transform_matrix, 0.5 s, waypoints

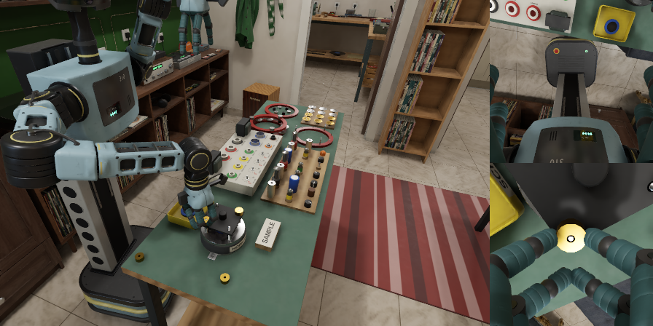R 488 -281 103, 0 0 -100, 76 -65 1, 17, tips 18 -17 131, 19 17 131, -19 6 127, -19 -6 127. L 412 0 510, 0 0 -100, 0 -100 0, 112, tips 19 66 131, 19 -66 131, -19 -66 131, -19 66 131. Base. Camera 702 -811 680, -14 82 -56, 98 19 3
right matrix: 0.648 0.762 0.005 0.488 0.762 -0.648 -0.003 -0.281 0.001 0.006 -1.000 0.103; gripper: 0.017; thumb: 0.018 -0.017 0.131; index: 0.019 0.017 0.131; middle: -0.019 0.006 0.127; ring: -0.019 -0.006 0.127
left matrix: 1.000 0.000 -0.001 0.412 0.000 -1.000 0.003 0.000 -0.001 -0.003 -1.000 0.510; gripper: 0.112; thumb: 0.019 0.066 0.131; index: 0.019 -0.066 0.131; middle: -0.019 -0.066 0.131; ring: -0.019 0.066 0.131
base: 0.000 0.000 0.000

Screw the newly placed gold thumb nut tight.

right matrix: 0.903 -0.429 0.001 0.484 -0.429 -0.903 -0.006 -0.258 0.004 0.005 -1.000 0.103; gripper: 0.003; thumb: 0.018 -0.007 0.127; index: 0.019 0.002 0.125; middle: -0.019 0.004 0.126; ring: -0.019 -0.003 0.126
left matrix: 1.000 0.000 0.001 0.412 0.000 -1.000 0.003 0.000 0.001 -0.003 -1.000 0.510
